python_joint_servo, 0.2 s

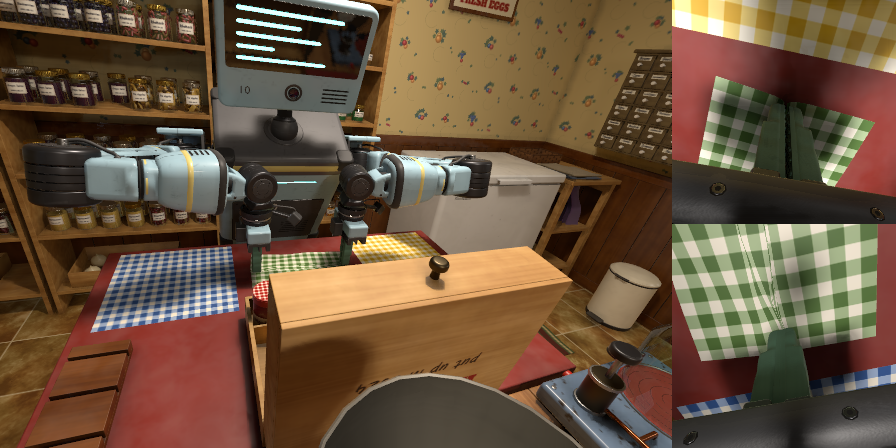R joints 138 31 -95 135 -80 83 14, 332 -92 16, 0 0 -100, 100 -1 0, 0. L joints 135 39 -93 138 -80 86 8, 338 129 17, 0 -1 -100, 100 -1 0, 2. Torso joints 310. Base. Camera 978 -168 468, -83 34 -45, 32 94 11
right.servo_j([2.409, 0.533, -1.664, 2.356, -1.389, 1.446, 0.242])
right.gripper.move(0.000)
left.servo_j([2.357, 0.685, -1.617, 2.405, -1.403, 1.501, 0.133])
left.gripper.move(0.002)
torso.move(0.310)
base.move(0.000, 0.000, 0.000)

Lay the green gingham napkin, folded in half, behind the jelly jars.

right.servo_j([2.419, 0.536, -1.652, 2.353, -1.371, 1.454, 0.237])
left.servo_j([2.368, 0.686, -1.603, 2.401, -1.383, 1.509, 0.130])
left.gripper.move(0.005)
